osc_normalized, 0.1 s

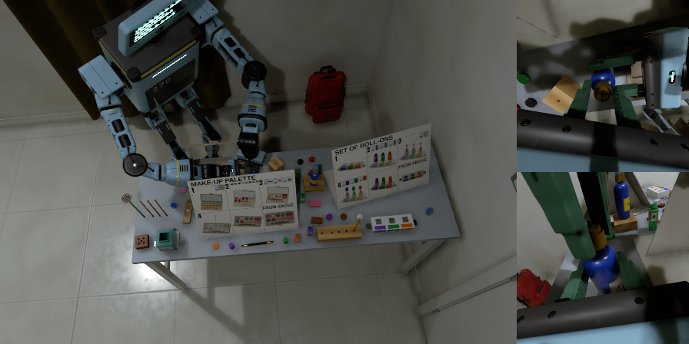R 596 37 68, 54 81 -21, 83 -56 0, 41. L 593 32 119, 0 0 -100, -87 -49 0, 34. Base. Camera 1279 -394 1605, -39 25 -89, 66 75 -7

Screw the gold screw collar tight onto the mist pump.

[0.000, 0.000, 0.000, 0.000, 0.000, 0.000, 0.43, 0.000, 0.000, 0.000, 0.002, -0.006, 0.324, 0.39, 0.000, 0.000, 0.000]
